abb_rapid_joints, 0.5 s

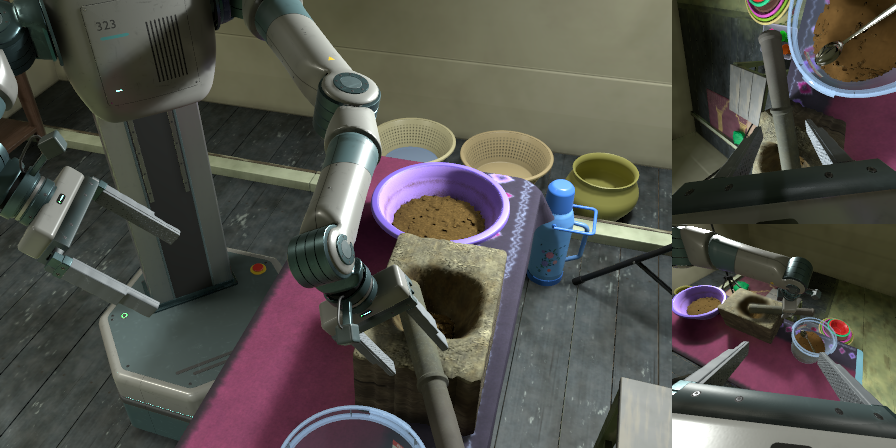R joints 58 32 -28 104 -101 89 -11, 680 -123 417, 32 66 -68, 90 -44 -1, 128. L joints 80 5 -82 43 -130 98 17, 822 193 217, 14 48 -87, -29 -82 -50, 79. Torso joints 649. Camera 1399 -168 1036, -71 30 -64, 43 90 -5
T_ROB_R: MoveAbsJ [58.5,31.7,-27.7,104.1,-101.3,89.5,-11.4], vmax, fine, tool0;
T_ROB_R: g_MoveTo 128.0;
T_ROB_L: MoveAbsJ [80.1,5.3,-81.7,42.8,-130.3,98.2,16.7], vmax, fine, tool0;
T_ROB_L: g_MoveTo 79.4;
Set_torso [648.7];

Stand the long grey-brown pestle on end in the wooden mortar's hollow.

T_ROB_L: MoveAbsJ [77.3,5.0,-82.9,37.1,-131.3,91.8,14.2], vmax, fine, tool0;
